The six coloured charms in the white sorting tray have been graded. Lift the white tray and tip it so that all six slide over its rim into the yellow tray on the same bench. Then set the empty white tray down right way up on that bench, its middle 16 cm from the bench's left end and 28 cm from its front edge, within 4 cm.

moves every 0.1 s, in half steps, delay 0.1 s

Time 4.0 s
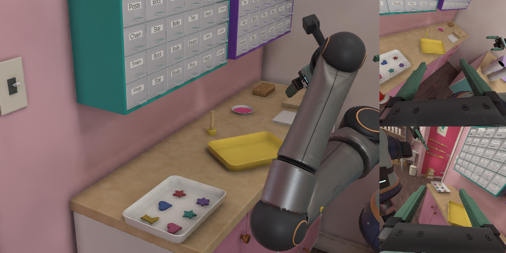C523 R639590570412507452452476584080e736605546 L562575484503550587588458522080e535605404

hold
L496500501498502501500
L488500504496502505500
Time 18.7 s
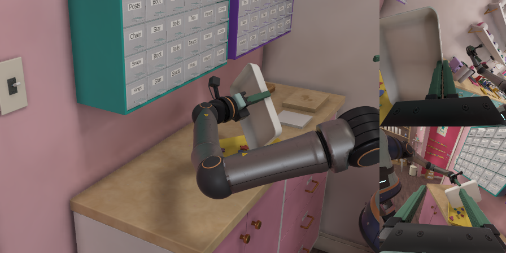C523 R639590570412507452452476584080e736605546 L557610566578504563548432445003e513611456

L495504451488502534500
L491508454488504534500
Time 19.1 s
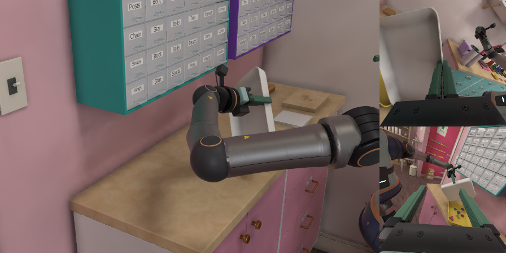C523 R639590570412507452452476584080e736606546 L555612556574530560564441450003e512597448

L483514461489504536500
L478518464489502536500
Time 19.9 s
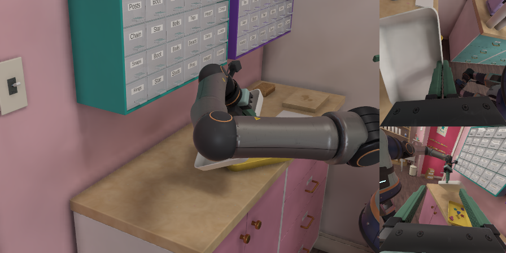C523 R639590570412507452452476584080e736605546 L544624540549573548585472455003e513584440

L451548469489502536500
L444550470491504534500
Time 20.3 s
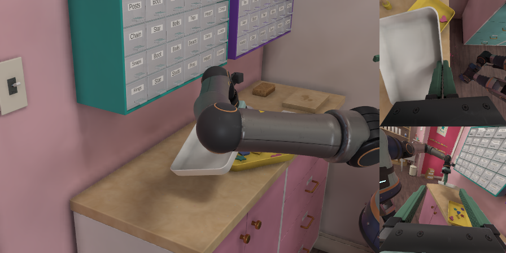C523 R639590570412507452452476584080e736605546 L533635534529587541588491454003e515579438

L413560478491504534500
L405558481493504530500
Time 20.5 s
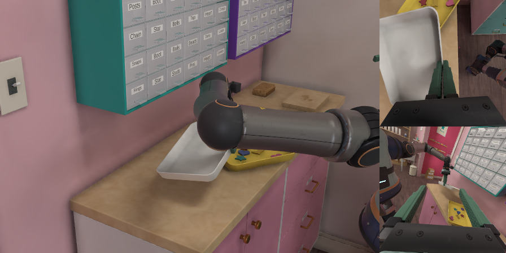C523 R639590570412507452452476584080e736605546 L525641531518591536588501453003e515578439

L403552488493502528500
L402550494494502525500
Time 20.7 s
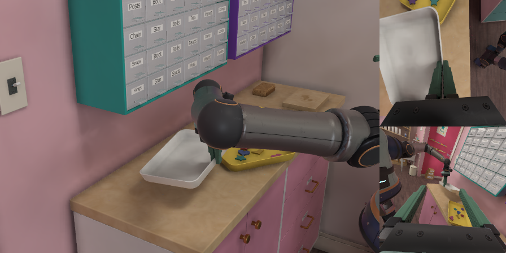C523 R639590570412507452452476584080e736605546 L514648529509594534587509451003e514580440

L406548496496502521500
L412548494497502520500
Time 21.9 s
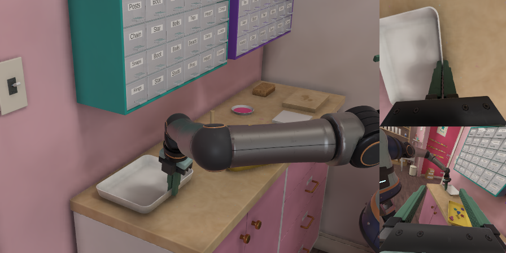C523 R639590570412507452452476584080e736605546 L490668529492595530583523449003e512592444

L500510497497500500523
hold
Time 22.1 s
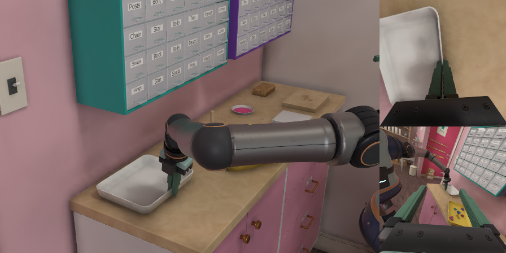C523 R639590570412507452452476584080e736606546 L490668529492595530583523449003e512593444

L500506500
hold
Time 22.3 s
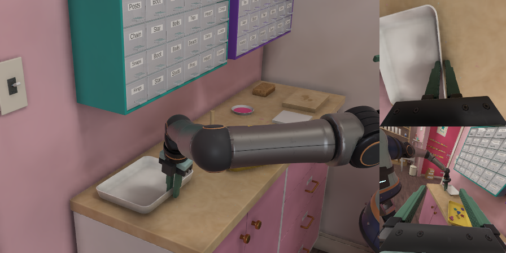C523 R639591570412507452452476584080e736606546 L489669528492595529583523449019e512593444

hold
L504504499
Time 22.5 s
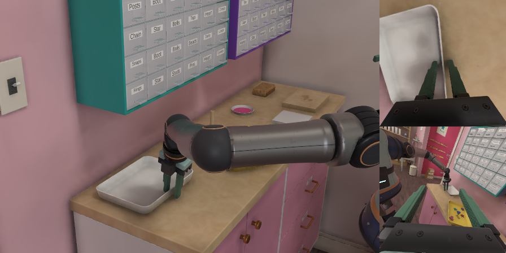C523 R639590570412507452452476584080e736605546 L489669528492595529583523449025e512593444

L504502499
L506494498
L506480495
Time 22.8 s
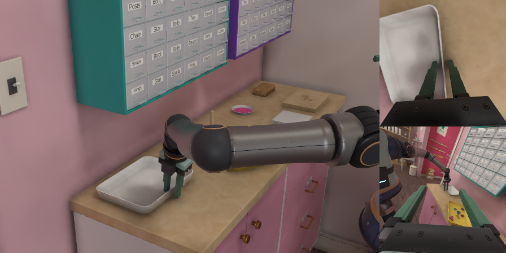C523 R639590570412507452452476584080e736606546 L490669528492595529583523449026e512593444

L506458491
L512442486502500499540
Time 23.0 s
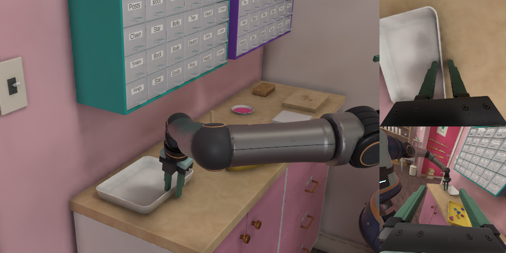C523 R639590570412507452452476584080e736605546 L490666528492595529583522449026e512589443

L528434474502500499540
L545436463500500500540e523416465
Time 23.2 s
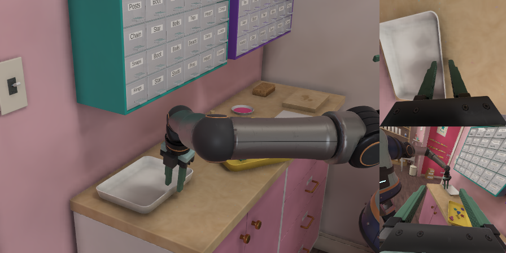C523 R639590570412507452452476584080e736605546 L492659526492595530583523449036e514580441

L557446456500500500539
L562462456
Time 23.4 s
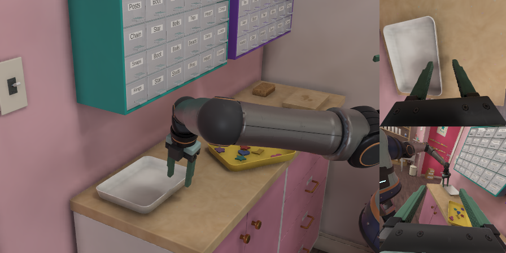C523 R639590570412507452452476584080e736605546 L497652521492595530583523449054e517571436

L554474462
L544480469
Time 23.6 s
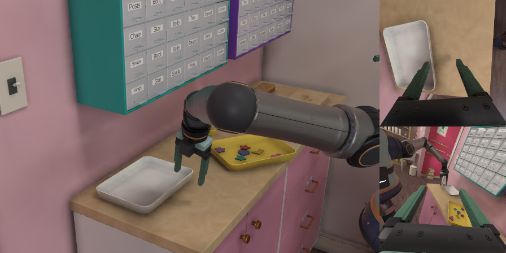C523 R639590570412507452452476584080e736605546 L504649516492595530583523449072e521565433

L531486479
L520492487
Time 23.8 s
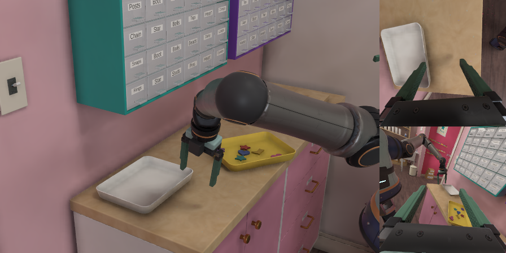C523 R639590570412507452452476584080e736605546 L508647513492595530583523449080e523562430

L508496494
hold
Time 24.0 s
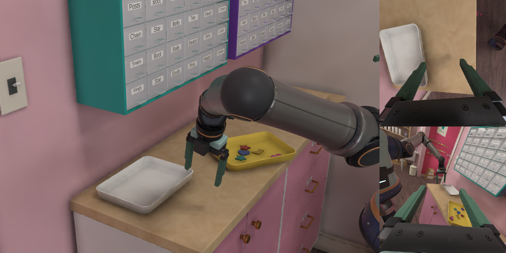C523 R639590570412507452452476584080e736605546 L510646512492595530583523449080e524561430

hold
hold
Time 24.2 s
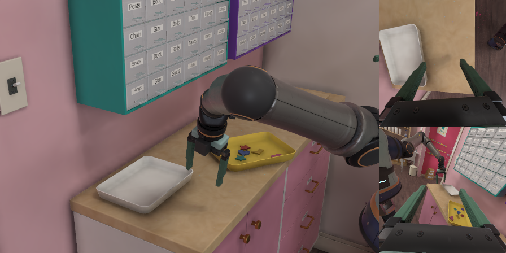C523 R639590570412507452452476584080e736605546 L510646512492595529583523449080e524561430

hold
hold
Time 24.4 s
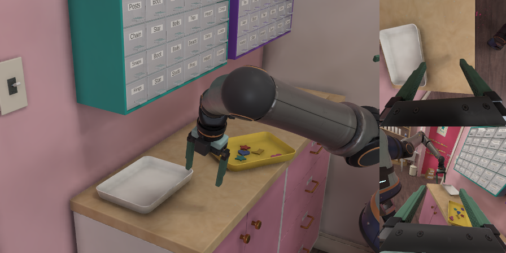C523 R639590570412507452452476584080e736605546 L510646512492595529583523449080e524561430

hold
hold
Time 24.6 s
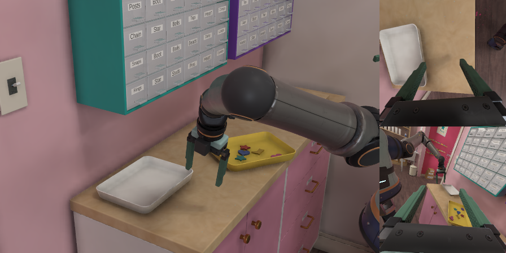C523 R639590570412507452452476584080e736605546 L510646512492595529583523449080e524561430

hold
hold
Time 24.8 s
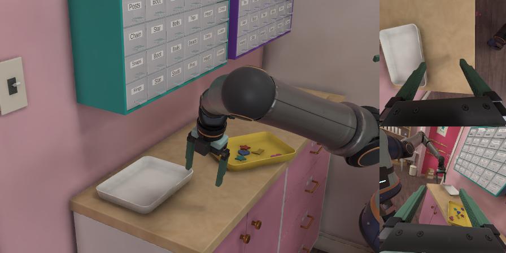C523 R639590570412507452452476584080e736605546 L510646512492595529583523449080e524561430

done
